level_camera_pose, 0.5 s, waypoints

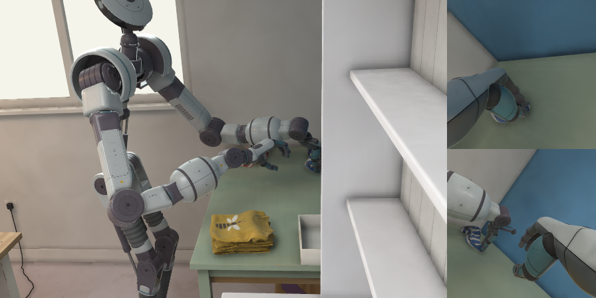R 182 726 1762, 63 70 33, 62 -71 33, 46, tips 21 25 153, 30 91 154, 6 91 154. L 397 883 2018, -1 100 -1, -77 -1 -64, 0, tips 19 -45 154, 30 -64 155, 7 -65 154. Base. Camera 1685, -2 35 94, 100 7 0
R546682691563570533562429533046t500500500i500500500m500500500 L599721754499600499423499436000t500500500i500500500m500500500 B500500500

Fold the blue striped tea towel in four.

R546682690563570533562429533046 L599717754499600500422499437000t506466485i499524489m500509496
